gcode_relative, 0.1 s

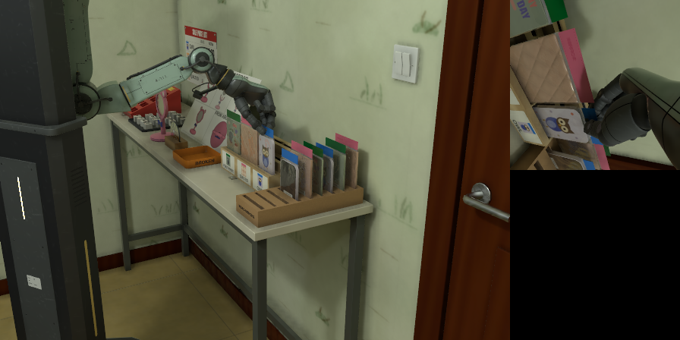R 354 -396 1035, -25 -57 -78, 91 -41 0, 0, tips 23 49 148, 30 65 149, 11 62 150, -13 45 73. Base. Camera -1076 -1073 1472, 84 42 -34, 44 -90 -1

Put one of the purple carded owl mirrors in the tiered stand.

G91 G1 X-0.1 Y0.1 Z-3.6
